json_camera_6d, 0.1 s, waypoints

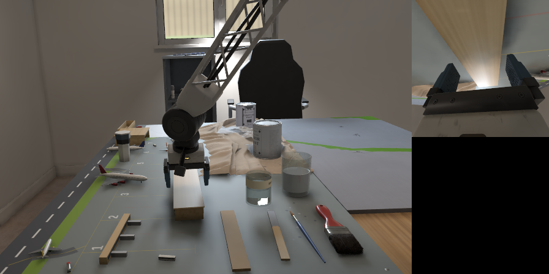R -52 119 1047, 1 88 47, -100 5 -7, 94. Camera 414, -3 -97 -23
{"arm": {"position": [-0.052, 0.119, 1.047], "rotation": [0.086, 0.472, -0.877, -0.996, 0.052, -0.070], "gripper": 0.094}}

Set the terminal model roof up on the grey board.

{"arm": {"position": [-0.052, 0.144, 1.053], "rotation": [0.086, 0.472, -0.877, -0.996, 0.051, -0.070], "gripper": 0.094}}
